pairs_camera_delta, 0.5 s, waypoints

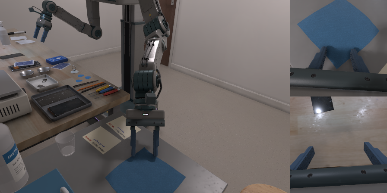R -682 -375 1190, -39 91 13, -72 -39 57, 110. L -2 160 534, -2 99 -16, -100 -3 -6, 52. Camera 1149, 5 -86 -51

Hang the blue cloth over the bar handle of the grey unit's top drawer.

R: position x=+0 y=+0 z=+1 | L: position x=+0 y=+3 z=+3 rotation rx=+0.2 ry=+0.0 rz=+0.1 grip=-9
